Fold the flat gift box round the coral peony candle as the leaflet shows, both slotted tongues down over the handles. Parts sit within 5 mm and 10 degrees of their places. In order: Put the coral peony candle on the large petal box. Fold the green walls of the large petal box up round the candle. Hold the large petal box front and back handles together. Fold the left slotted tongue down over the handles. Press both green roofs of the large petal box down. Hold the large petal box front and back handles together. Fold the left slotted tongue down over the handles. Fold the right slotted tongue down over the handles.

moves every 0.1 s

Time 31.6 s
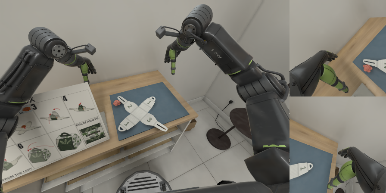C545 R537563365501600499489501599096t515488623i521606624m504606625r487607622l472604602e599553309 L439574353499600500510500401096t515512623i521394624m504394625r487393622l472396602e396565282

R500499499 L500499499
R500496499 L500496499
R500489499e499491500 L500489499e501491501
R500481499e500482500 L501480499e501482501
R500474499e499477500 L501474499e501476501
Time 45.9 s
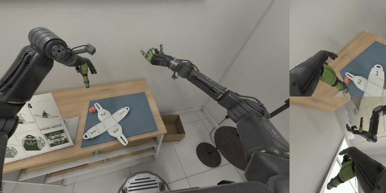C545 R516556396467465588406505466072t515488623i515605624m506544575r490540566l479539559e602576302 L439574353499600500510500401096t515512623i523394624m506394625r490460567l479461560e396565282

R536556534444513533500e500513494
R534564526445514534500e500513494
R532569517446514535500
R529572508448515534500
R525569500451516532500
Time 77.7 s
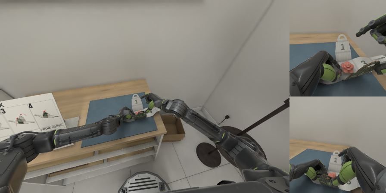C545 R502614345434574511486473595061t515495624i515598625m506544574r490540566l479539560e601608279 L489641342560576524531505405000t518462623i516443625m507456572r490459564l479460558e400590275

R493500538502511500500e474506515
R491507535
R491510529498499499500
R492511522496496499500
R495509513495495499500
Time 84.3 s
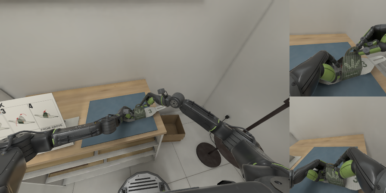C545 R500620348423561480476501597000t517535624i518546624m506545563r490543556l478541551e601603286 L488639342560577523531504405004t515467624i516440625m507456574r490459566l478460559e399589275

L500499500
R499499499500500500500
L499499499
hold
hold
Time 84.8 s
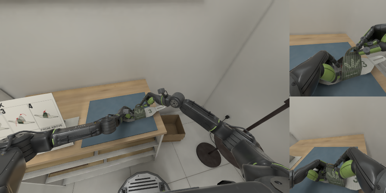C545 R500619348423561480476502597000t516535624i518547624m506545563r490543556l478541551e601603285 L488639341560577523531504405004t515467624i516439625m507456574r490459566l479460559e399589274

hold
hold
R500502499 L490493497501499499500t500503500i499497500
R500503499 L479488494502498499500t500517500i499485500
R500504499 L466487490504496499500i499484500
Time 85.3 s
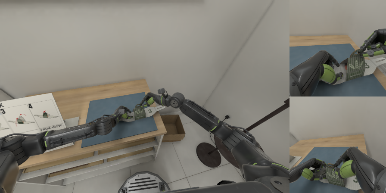C545 R500619348423561480476501597000t517535624i518547624m506545563r490543556l478541551e601603285 L482636340560575526533506406017t515476624i515431625m507456575r490459566l479460559e396588271

R500505499 L457488487506495499500e472490467
L453491488508494500500i500495500e473488465
L453494490508493502500
L454496492507493502500
L454496495508493502500
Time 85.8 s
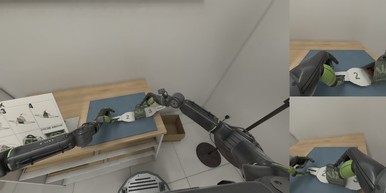C545 R500620349423561480476501597000t517535624i518547624m506545563r490543556l478541551e601603285 L457632336555572543544519412030t515484624i515423625m507456575r490459566l479460559e383582253

L455497497508493502500
L458498498508493502500e490489479
L474499499505496502500e494492489
L491499500502498501500
hold
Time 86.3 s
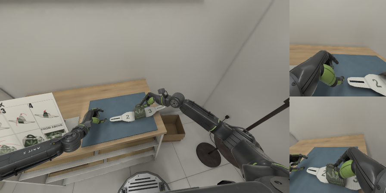C545 R500619349423561480476501597000t517535624i518547624m506545563r490543556l478541551e601603286 L443631336549569554551528418030t515484624i515423625m507456575r490459566l479460559e378578244

hold
hold
hold
R500505498504500500500
R501505498508500501500
R501506498509500502500
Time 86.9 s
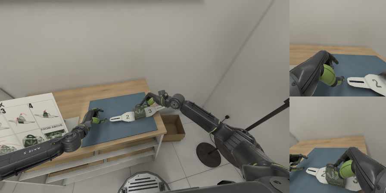C545 R500620349422561483476495597000t517535624i518547624m506545563r490543556l478541551e602604284 L443631336549569554551528418030t515484624i515423625m507456575r490459566l479460559e378578244

R501506498508500502500
R501506498505500501500
hold
hold
hold
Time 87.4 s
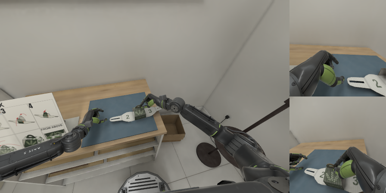C545 R500621348421560488476488596000t516535624i518547624m506545563r490543556l478541551e602605281 L443631336549569554551528418030t515484624i515423625m507456575r490459566l479460559e379578244

hold
hold
hold
R500500500498500499500 L500510499
R500500500495500498500 L500520499
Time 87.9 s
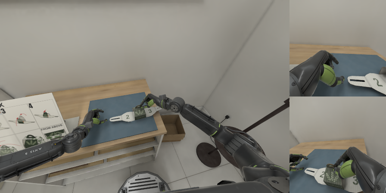C545 R500621348421560487476490596000t516535624i518547624m506545563r490543556l478541551e602605282 L443635336549569554551528418030t515484624i515423625m507456575r490459566l479460559e379579244

R500500501494500498500 L502518500500499500500
R500500501494500498500 L505509501
R500500500494500498500 L510503503
R501500500495500498500 L514500504
R501500500497500499500 L514497503
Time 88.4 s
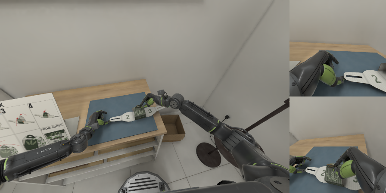C545 R500621349424561480476501597000t516535624i518547624m506545563r490543556l478541551e601603285 L447638337548569554551528419029t515484624i515423625m507456575r490459566l479460559e382585246

L511493502
L509483502
L510473502
L513465503e499489511
L518464504e501490515
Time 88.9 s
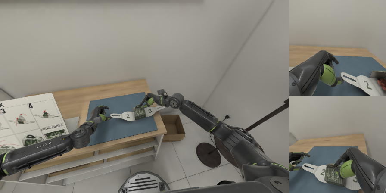C545 R500621349424561480476501597000t516535624i518547624m506545563r490543556l478541551e601603285 L453626339548569555552528419029t515484624i515423625m507456575r490459566l479460559e382583250

L525466505
L529474505
L530487506
L530499506
L530506506e520515523
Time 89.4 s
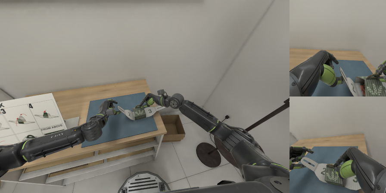C545 R500621349424561480476501597000t516535624i518547624m506545563r490543556l478541551e601603285 L468619342548569554551528419029t515484624i515423625m507456575r490459566l479460559e389586261

L529507506
L529503504
L528500503
L523495502
L517492500
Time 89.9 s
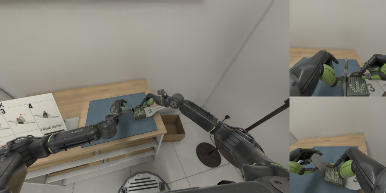C545 R500621349424561480476501597000t516535624i518547624m506545563r490543556l478541551e601603285 L482619345548569554551528419029t515484624i515423625m507456575r490459566l479460559e399593271

L510493499
hold
hold
Lt502500500
hold
R500498499498500499500 L502498499e500497503
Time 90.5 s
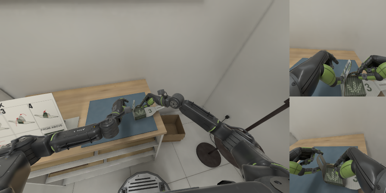C545 R500621349424561480476501597000t516535624i518547624m506545563r490543556l478541551e601603285 L483618345548569554551528419029t514484624i515423625m507456575r490459566l479460559e401594273

R499497500496500499500 L503498499t503500501
Rt504520493i503483491 L505498500
R499498499499500500500t504512496i502490495m500500499 L505499500
Rt504511497i501491496 L505499500
Rt503509497i500491496 L505500500
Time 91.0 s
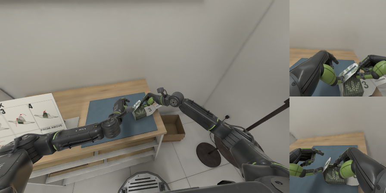C545 R500621349424561477476506597000t516536623i521548624m506545562r490543556l478541551e600602286 L485618345548569554551528419028t515483625i515423625m507456575r490459566l479460559e403594274

Rt503511496i499488494 L505501501t502501500
Rt505513496i503485494 L505502501
Rt505516495i503483492m500500501
R498499498t506518493i504481490 Lt503503500
Rt506520492i504479489 L503502500
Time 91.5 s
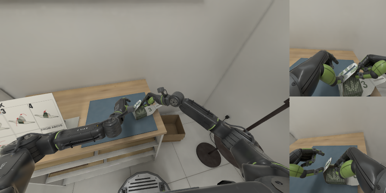C545 R500621349424561478476506597000t514536623i517548624m506545563r490543556l478541551e600602286 L486618345548569554551528419027t514482624i515423625m507456575r490459566l479460559e404594275

Rt507522491i505478488
hold
R498500498 L501501499t504504501
L498501497
R498501498 L496500496
L496498496t502504500
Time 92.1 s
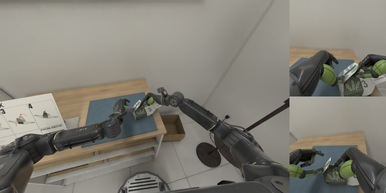C545 R500621349424561478476505597000t515536623i517547624m506545563r490543556l478541551e600602286 L485618344548569554551528419029t517484625i515423625m507456575r490459566l479460559e403594274

R499501498 L497498497500500500500t500503500
R499501498
Lt499501500
Lt498500500
Lt498499500
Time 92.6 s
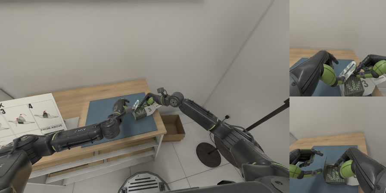C545 R500621349424561477476505597000t515536623i517547624m506545563r490543556l478541551e600603286 L485618344548569554551528419032t517486625i515423625m507456575r490459566l479460559e402594273

Lt498499500
Lt499498500
hold
hold
hold
